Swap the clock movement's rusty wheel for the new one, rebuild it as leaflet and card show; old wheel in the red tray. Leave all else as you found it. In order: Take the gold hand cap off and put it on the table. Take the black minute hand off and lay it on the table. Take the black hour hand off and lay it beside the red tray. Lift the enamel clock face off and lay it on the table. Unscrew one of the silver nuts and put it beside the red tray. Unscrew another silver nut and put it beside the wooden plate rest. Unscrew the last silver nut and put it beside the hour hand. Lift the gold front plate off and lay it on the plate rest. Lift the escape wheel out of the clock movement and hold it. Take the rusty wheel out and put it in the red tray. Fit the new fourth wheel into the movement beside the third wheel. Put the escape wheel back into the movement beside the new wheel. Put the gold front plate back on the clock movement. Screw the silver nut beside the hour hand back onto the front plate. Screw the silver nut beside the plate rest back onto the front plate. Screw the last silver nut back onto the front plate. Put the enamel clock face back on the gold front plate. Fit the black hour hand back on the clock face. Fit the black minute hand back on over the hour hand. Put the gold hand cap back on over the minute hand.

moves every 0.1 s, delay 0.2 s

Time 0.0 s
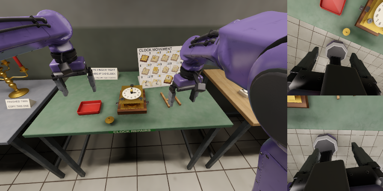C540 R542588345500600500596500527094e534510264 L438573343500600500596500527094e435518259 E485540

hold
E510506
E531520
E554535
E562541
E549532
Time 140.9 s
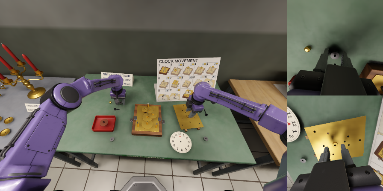C550 R573662348500600500488500599034e619584282 L459674377500600500600500494039e435575309 E500550

R500515500
R500519500
R500519499e497510502
R500515499
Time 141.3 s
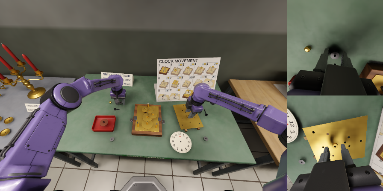C550 R573665349500600500488500599034e618585282 L459674377500600500600500494039e435575309 E500550

hold
R500503500
hold
hold
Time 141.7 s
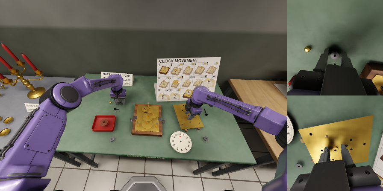C550 R573669348500600500488500599034e618586283 L459673377500600500600500494039e435575309 E500550

R500500500500501500466
hold
hold
hold
R500499500
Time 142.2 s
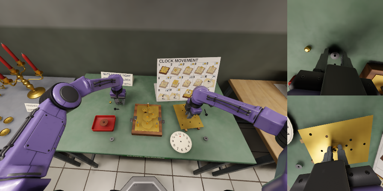C550 R573669348500600500489500599018e618586283 L459673377500600500600500494039e435575309 E500550

R500493500
R498485500
R491472499500501500500
R481461498501502500500
R467452497501503500500e496487507
R456450496500504500500e490484514
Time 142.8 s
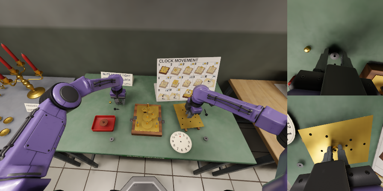C550 R572664348500600499490500599018e618584282 L459673377500600500600500494039e434575309 E500550

R447453496500504500500e484484520
R442458495500504500500e479485523
R437464494500504500500
R434470493501504500500
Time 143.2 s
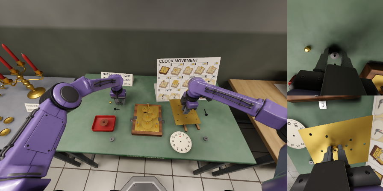C550 R558649347500600500494500600018e614579288 L459673377500600500600500494039e434575309 E500550

R432480493501504500500
R430488493500504500500e458494530
R430493494500504500500e453497529
R431496493500504500500e452499526
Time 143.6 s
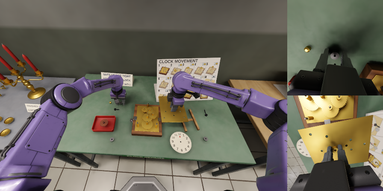C550 R537642345500600500499500600018e602576297 L459674377500600500600500494039e435576309 E500550

R437497494501504501500
R446499493501504501500
R460501495
R473502496
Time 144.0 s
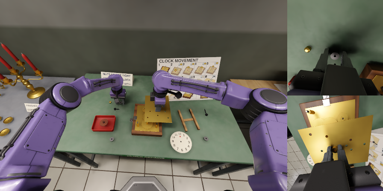C550 R516641343500600499504501600018e588574305 L459673377500600500600500494039e435575309 E500550

R486501498
R494500499
hold
hold
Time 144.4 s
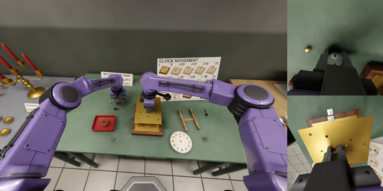C550 R507642342500600500506500600018e582574307 L459673377500600500600500494039e435575309 E500550

hold
R500500499
R501503499500501500500e500506500
R501506499
R501507500
